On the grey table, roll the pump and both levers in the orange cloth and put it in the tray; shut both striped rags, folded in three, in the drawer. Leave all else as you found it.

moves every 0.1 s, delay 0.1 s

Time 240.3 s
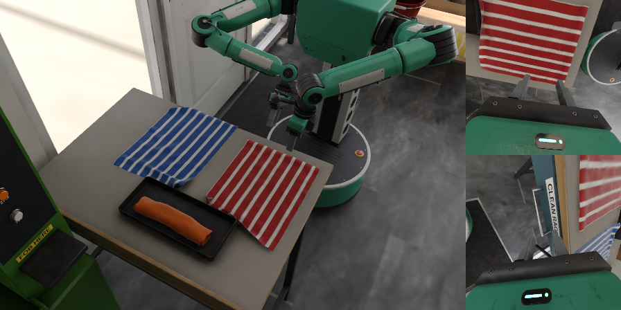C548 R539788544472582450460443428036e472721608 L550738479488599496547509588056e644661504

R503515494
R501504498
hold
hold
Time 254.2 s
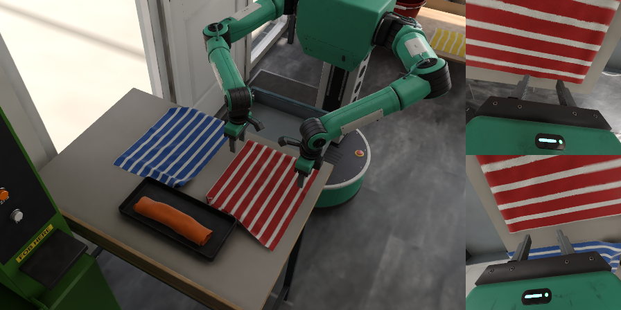C548 R504768500500600501452501413054e485715592 L561769466499600500549501587056e645683496

R495506493 L500501501
L500500501500500500500
hold
hold
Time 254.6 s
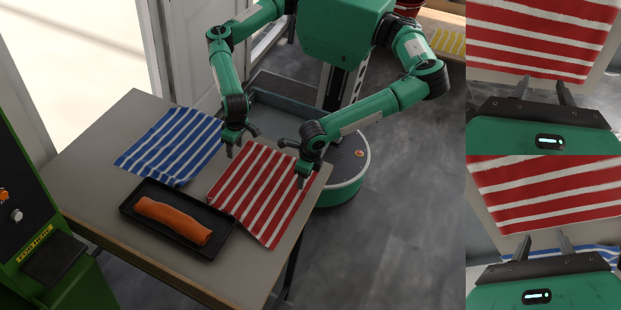C548 R503770498500600500452500413054e487715590 L561770466500600500548500587056e644684496

hold
hold
L499498502
hold
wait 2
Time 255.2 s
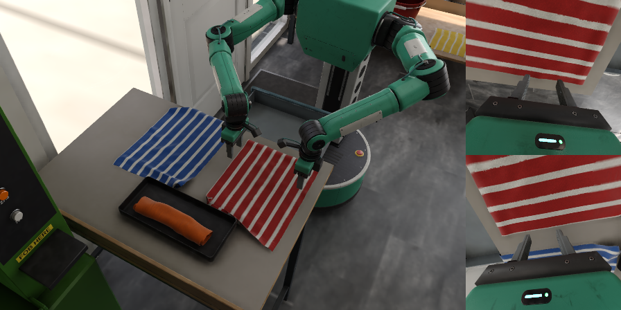C548 R503769498500600500451500413054e487715590 L560769466500600500548500587056e644684496

R503508500 L501508500
R505517498 L501517500
R505522497 L501522500
R504521498 L501522500
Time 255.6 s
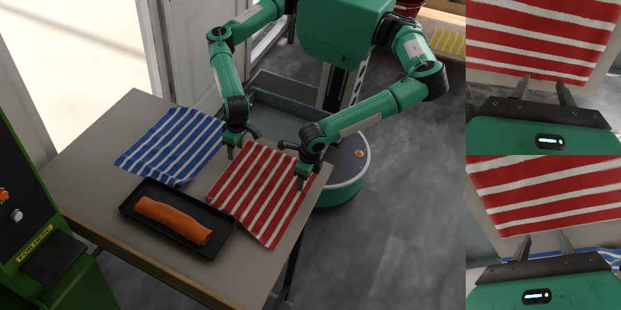C548 R504773497500600500451500413054e488717590 L561773466500600500549500587056e643686495

R503518501 L501518500
R501512501 L501512501
R500508502 L500508501e493505500
R501506501 L500505501
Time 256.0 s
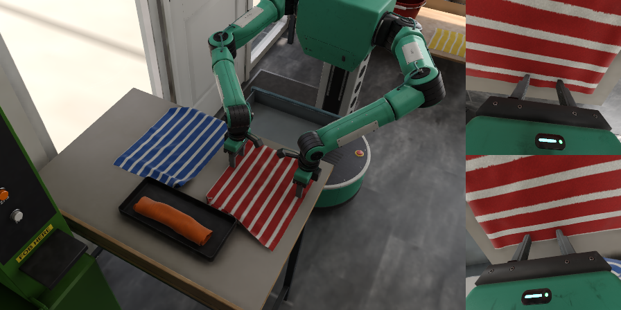C548 R505781496500600500451500413054e489721589 L561782465500600500549500587056e642690494

R500503501 L500502501
R500501501 L501502501500500500497
hold
hold
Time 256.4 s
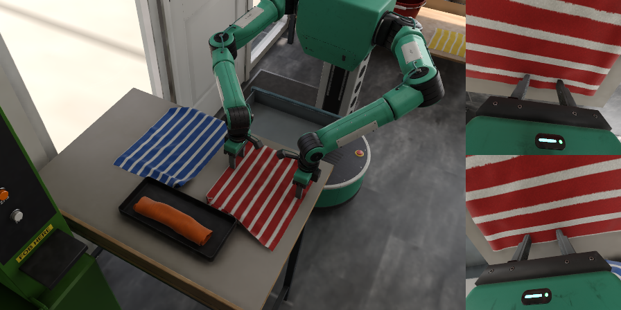C548 R505783496500600500451500413054e490722589 L561782465500600500549500587053e642690495

hold
hold
R500501501500500500495 L500502501500500500495
hold
hold
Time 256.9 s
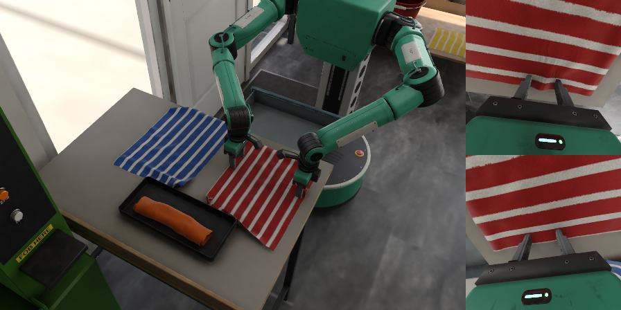C548 R505783496500600500451500413049e490722589 L561782465500600500548500587048e641690495

hold
R500502501499500500496 L501502501500500500497
hold
hold
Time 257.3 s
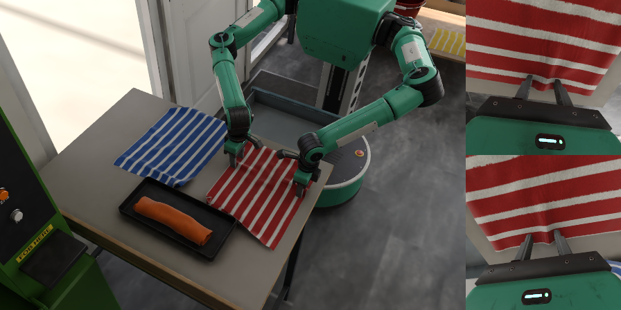C548 R505782496500600500451500413045e490722589 L561782465500600500548500587046e641690495

hold
R500502501500500500497 L501502501500500500496
hold
hold
hold
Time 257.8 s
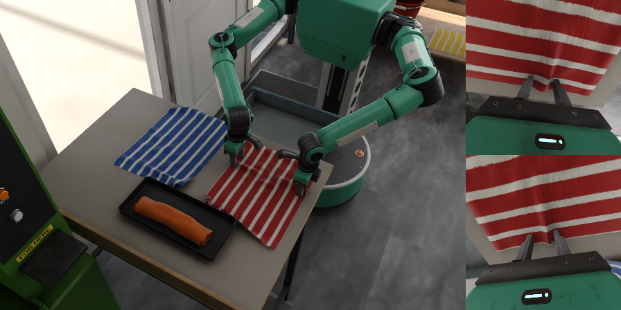C548 R505783496500600500451500413042e490722589 L561782465500600500548500587042e642690495

R500502501500500501495 L500502501500500500496
hold
hold
hold
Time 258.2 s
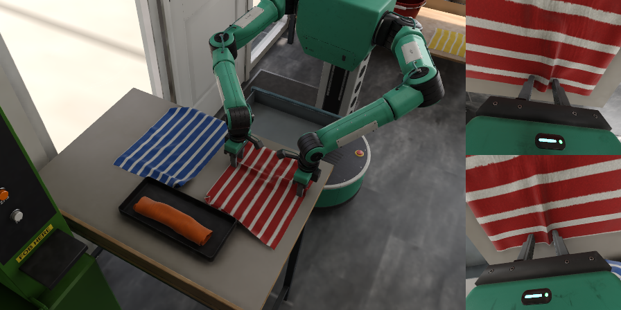C548 R505783496499600500451500413038e490722589 L561782465500600500548500587038e641690495

R500502500499500500497 L501502501500500500496
hold
hold
hold
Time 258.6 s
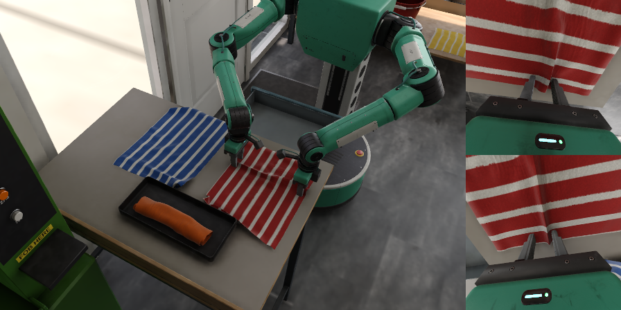C548 R505783496500600500451500413035e490722589 L561782465500600500548500587034e642690495

R499502501500500500495 L501502500500500500496
hold
hold
hold
R500502501499500500497 L501502501500500500496
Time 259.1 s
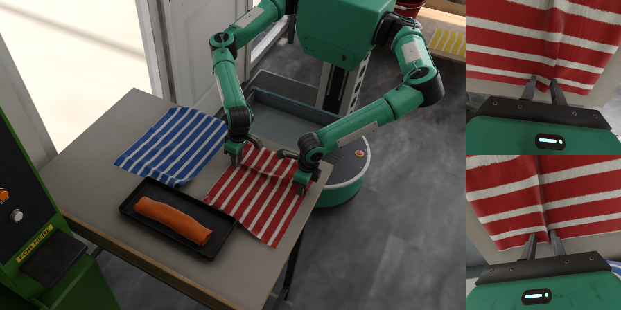C548 R505783496500600500451500413030e490722589 L561782465499600500549500587030e642690495

hold
R500502501500500500500
hold
R500502501500500500495 L501502501500500499496
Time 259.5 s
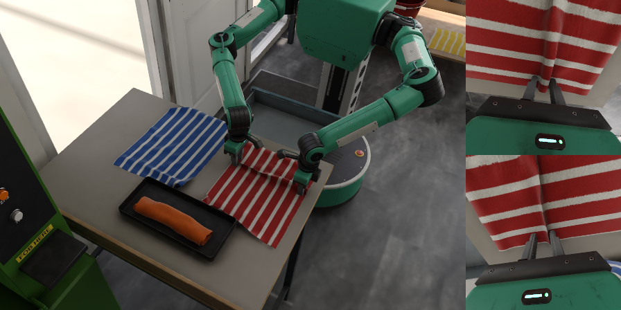C548 R505783496500600500451500413027e490722589 L561782465499600500549500587026e642690495

hold
hold
hold
R500502501500500500497 L500502500500500500496
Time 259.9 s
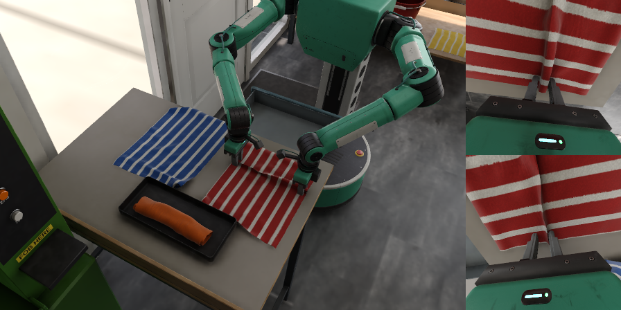C548 R505783496500600500451500413022e490722589 L561782465500600500549500587023e641690495

hold
L501502501
hold
R500502501499500500495 L501502501500500500497
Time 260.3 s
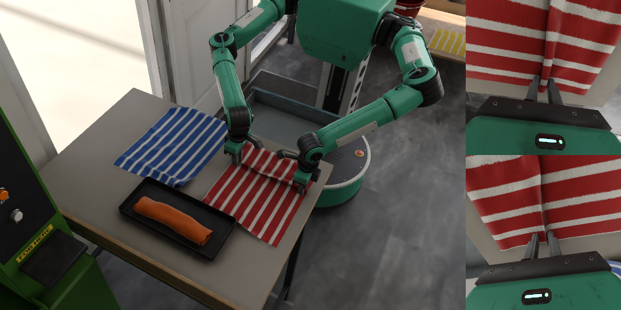C548 R505783496500600500451500413020e490722589 L561782465500600500549500587019e641690495

hold
R500502501500500500500
hold
R500502501500500500495 L501502501500500500495
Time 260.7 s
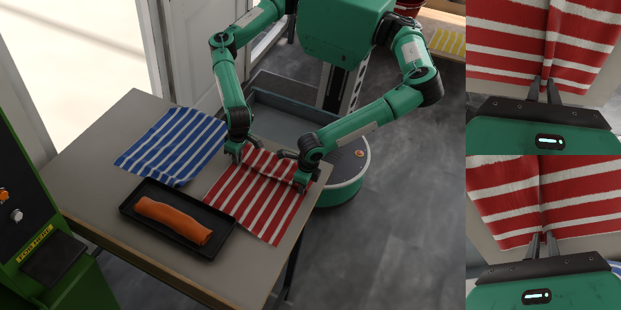C548 R505783496500600500451500413016e490722589 L561782465500600500549500587016e641690495

hold
L501502501500500500493
L501502501500500500493
R500502501500500500497 L501502501500500500497
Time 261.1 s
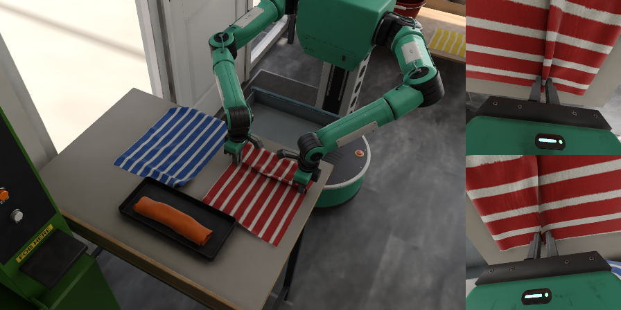C548 R505783496500600500451500413012e490722589 L561782465500600500549501587011e642690495

hold
hold
L501502501500500500506
R500502502500500500495 L501502501500500500490
R500502502500500500495
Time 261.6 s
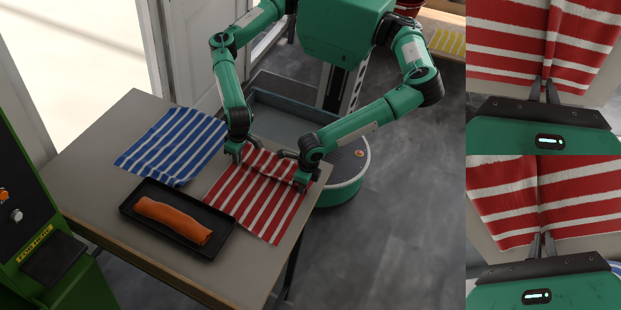C548 R505783496500600500451500413003e490722589 L561782465499600500549501587011e642690495

hold
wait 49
R500492501 L501492501
R500482501 L501482501
R500475501 L500476501
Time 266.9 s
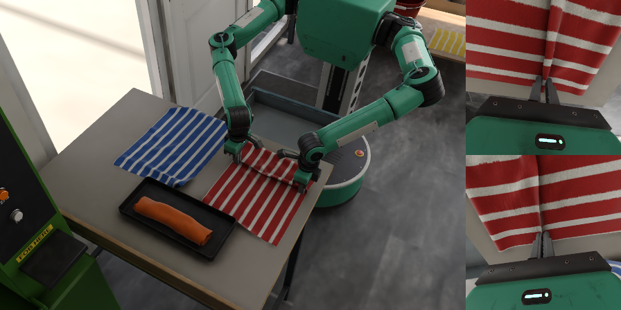C548 R505781496500600500451500413003e489720589 L561780465500600500549500587010e643688495

R500476502 L501477502
R500484502 L500485502
hold
hold
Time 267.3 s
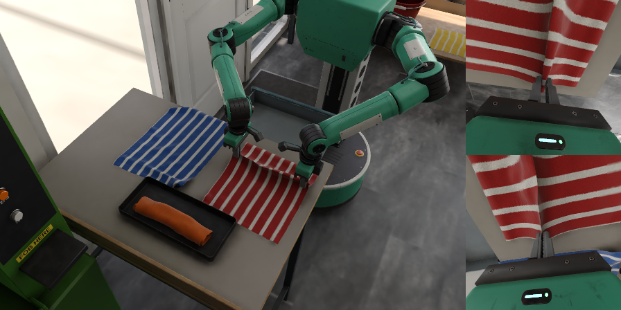C548 R505773496500600500451500413003e489717589 L561773465499600500549501587010e644686495

hold
hold
hold
hold
R500487501499500501500 L500486501
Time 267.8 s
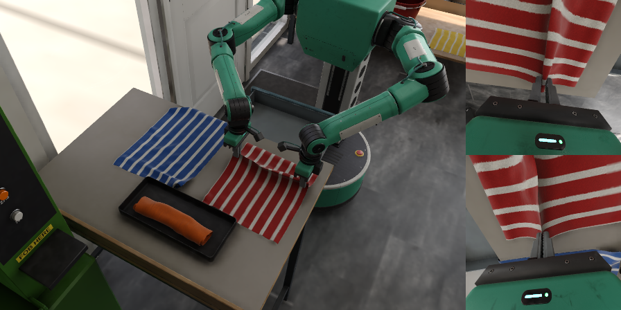C548 R505773496500600500451500413003e489717589 L561773465500600500549501587010e644686495

R500472501498500501500 L500472501499500501500
R501459501497500501500 L501459501497500501500e505480505
R500453502497500501500 L501453501497500501500e505476507
R500451502497500502500 L500450501497500502500
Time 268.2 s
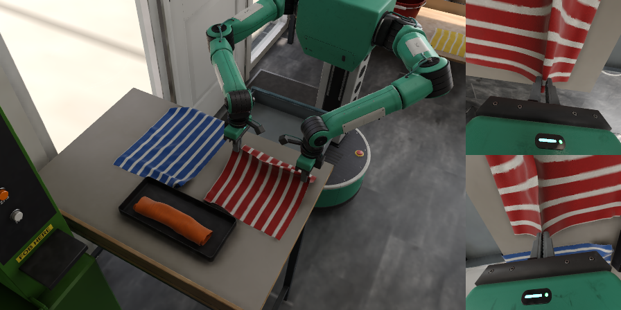C548 R505761496498600497451497413003e487709590 L561761465498600497549503587010e647677497

R500451502497500502500 L500451501497500502500
R501451502497500502500 L501452502497500501500
R501451503497500502500 L501451504497500501500
R502452506497500502500 L502450507496500502500e506478509
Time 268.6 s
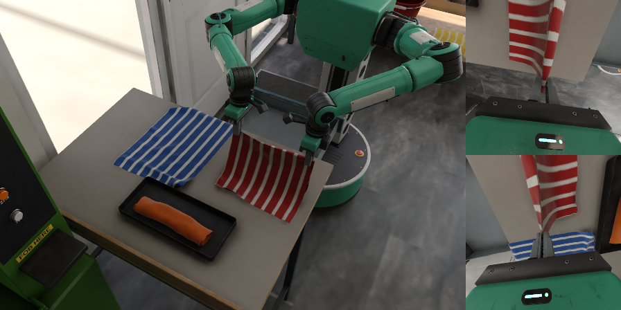C548 R505740496496600493452491413003e486698591 L561740466496600493549508587010e651668500

R504452509496500502500 L503452509496500502500e507478510
R505457511 L504457510e506482509
R504466513498500501500 L505465512499499501500
R505475516 L505474516
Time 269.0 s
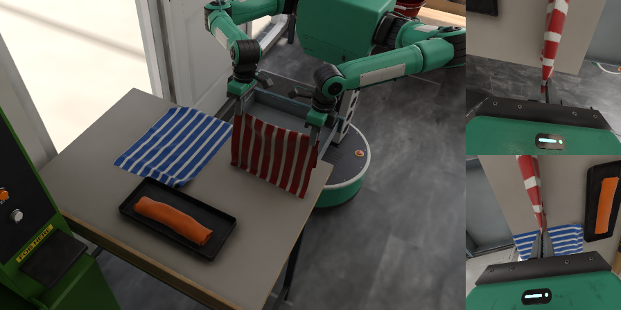C548 R507721500493599488452487413003e485690594 L563721469493599488548513587010e656660504

R506480521 L506480521
R507484529 L507483528
R507486534e485490521 L507485534
R507489538e484486525 L507489538
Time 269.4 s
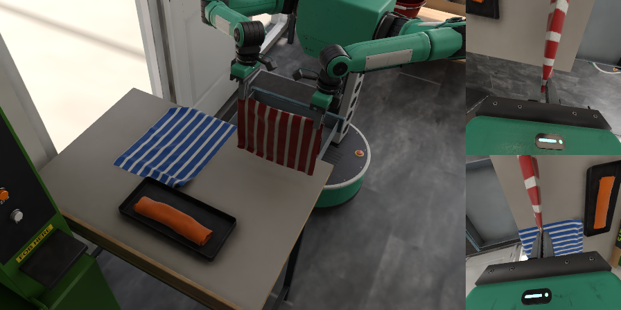C548 R509714508493599487452485413003e482687599 L565714477493599488547514587010e659656506

R507493540e483491526 L507493540
R507498541501500499500e483495527 L506497540
R506502541e484491530 L505501541501501499500
R504505544502500498500e484494532 L504505545e500492506
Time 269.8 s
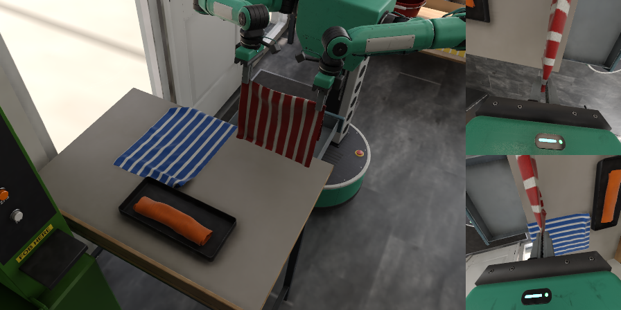C548 R512711526493599488452486413003e472681614 L568711495493599488548514587010e665651510

R503507547503500498500e483501531 L503506547502500499500e497491506
R503509547503500498500 L503508547503500499500e495493505
R504511545503500498500 L503510545503500498500
R505512540503500498500 L504511540503500498500
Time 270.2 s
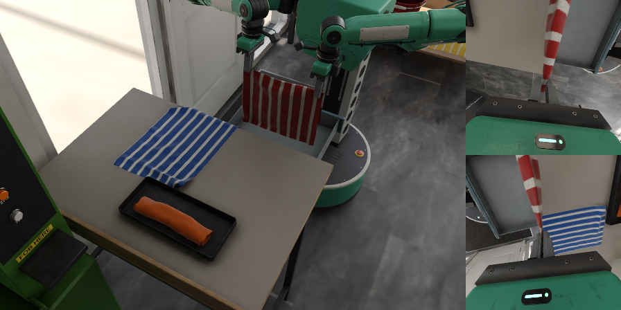C548 R513713543495599490452489413003e467681625 L569714512495599490548511587010e664648512

R506512535503500499500 L505512535503500499500
R507515529503500499500 L507515529503500499500
R508518525503500498500 L508518524503500499500e495501499
R508522522503500498500 L507521522503500499500
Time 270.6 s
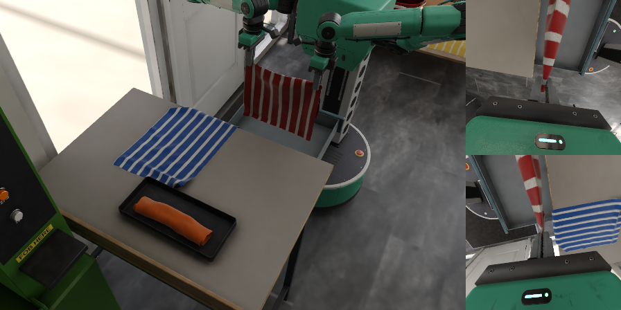C548 R516720560497600494452493413003e461686636 L572721529497600494548506587010e662647513

R507525521503500499500 L507524521503500499500
R507526519503500499500 L507526519503500499500
R507524516502500498500 L507525516502500499500
R506520513502500499500e497507506 L506520513502500499500
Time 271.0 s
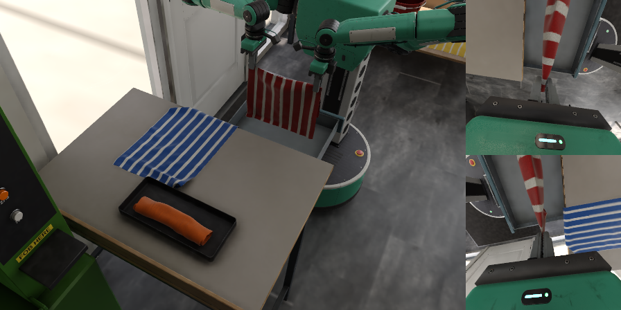C548 R518731568499600498452498412003e459692640 L574731537499600498548502588010e659649511

R504515510 L504515511
R503507506 L503508506
R502502503500500499500
hold
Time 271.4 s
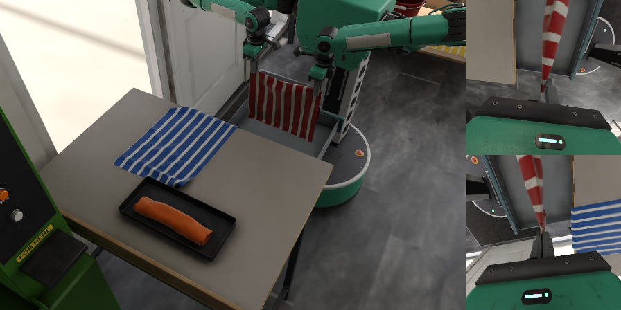C548 R519737571499600500452499412003e459693641 L575737540499600500548500588010e658650510

hold
hold
hold
R501499500
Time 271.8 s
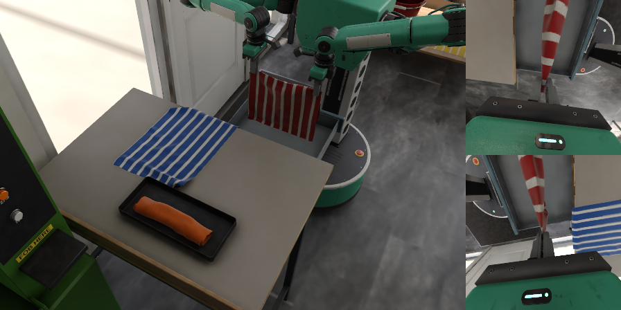C548 R520737571500600500452500413003e459693641 L575737540500600500548500588010e658650510

hold
hold
hold
hold
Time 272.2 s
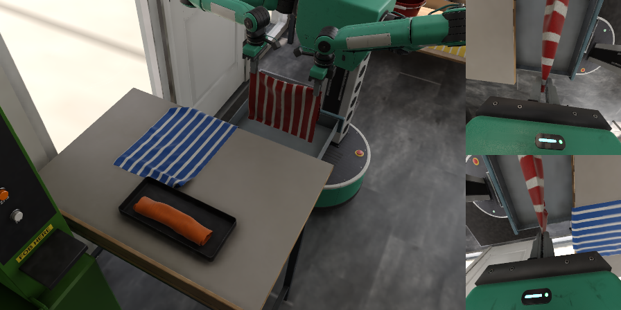C548 R520737571500600500452500413003e459693641 L575737540499600500548500588010e658650510

hold
hold
hold
hold
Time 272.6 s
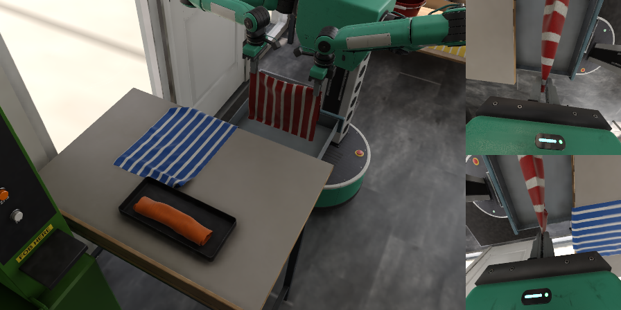C548 R520737571500600500452500413003e459693641 L575737540499600500548500588010e658650510

hold
hold
hold
hold
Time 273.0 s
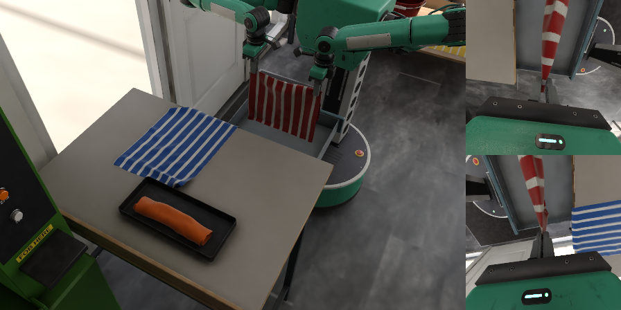C548 R520737571500600500452500413003e459693641 L575737540500600500548500588010e658650510

hold
hold
hold
hold
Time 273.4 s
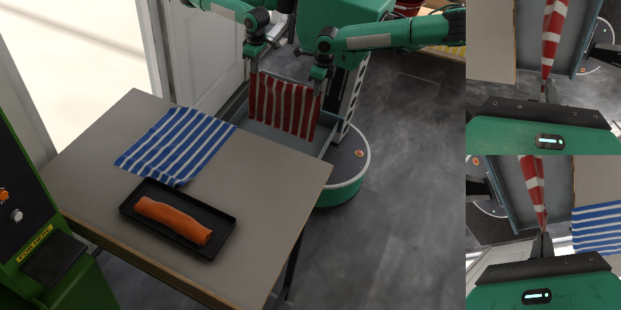C548 R520737571500600500452500413003e459693641 L575737540500600500548500588010e658650510

hold
hold
R505502508 L505503508e498497502
R509505516 L510506516
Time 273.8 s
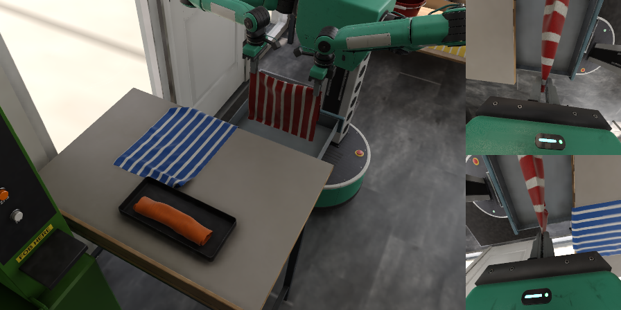C548 R520737572500600500452500412003e458693642 L576737541500600500548500588010e658650511

R512508523 L513507523
R514509524 L513508525
R512510520 L511510521
R508511515 L508511514
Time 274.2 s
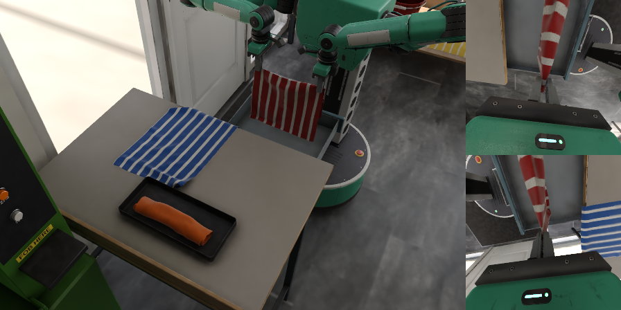C548 R525741580500600499452499413003e458695644 L581741550499600500548501588010e657648512

R504512507 L504512506
R501512500 L501513500e492503499
R499511496 L498512496
R497510494 L497510494
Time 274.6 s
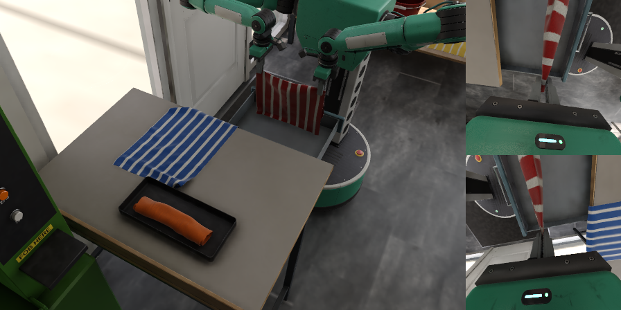C548 R526746582500600500452500413003e457697646 L582746551500600500548500588010e654649512

R496507492 L496507492
R495505489 L495505489
R494503487 L494503487
R492502484 L492503484
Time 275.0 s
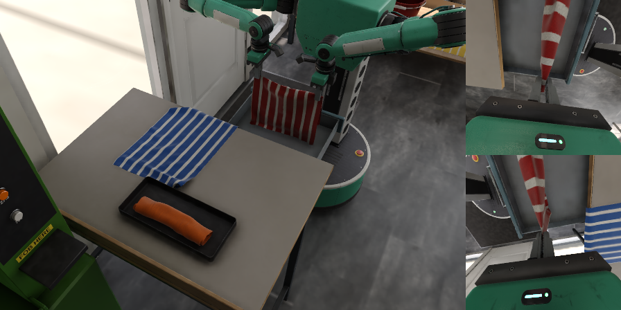C548 R523750578500600500452500413003e457700644 L579749547500600500548500588010e653651510

R491502483 L492502483
R491502483e503499491 L492502483
R492502484 L491503484
R491502484 L491503483
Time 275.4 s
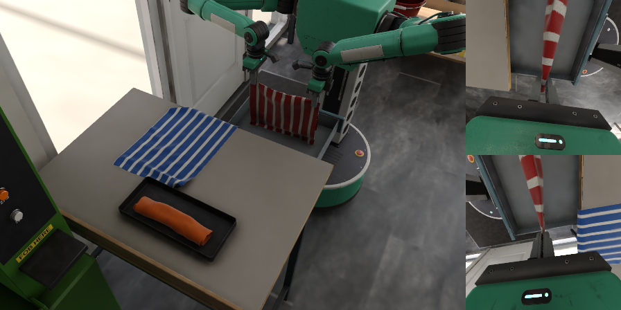C548 R519751570500600500451500413003e458700641 L575751539500600500548500588010e652655507

R491503483 L491502483e495505497
R491503483 L492502484e495504498
R493502486 L493502486
R495501490 L495502489
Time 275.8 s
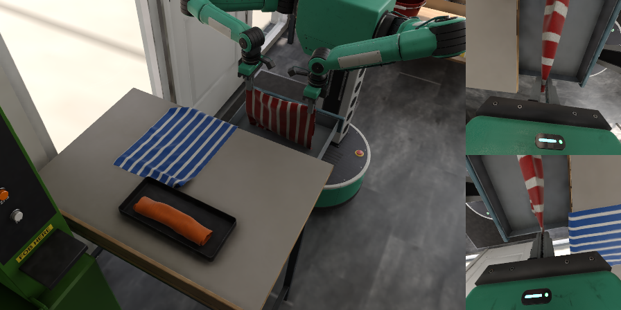C548 R515752563500600500451500413003e459701637 L571752532500600500548500588010e651657506

R498500495
L500500499
hold
hold
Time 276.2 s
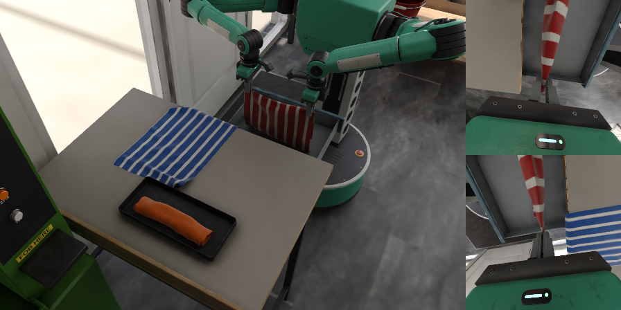C548 R514753561500600500452500413003e459701637 L570753530499600500548500588010e651658506

hold
hold
hold
hold
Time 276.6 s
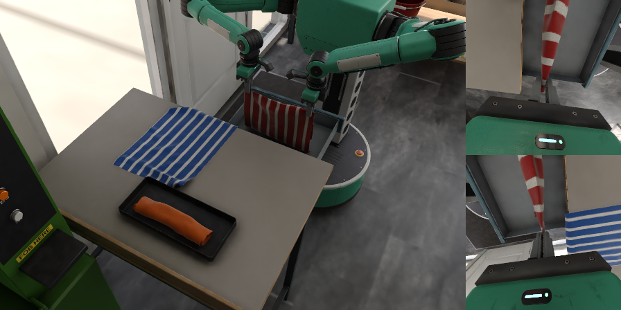C548 R514753561500600500451500413003e459701637 L570753530499600500548500588010e651658506

hold
hold
hold
hold
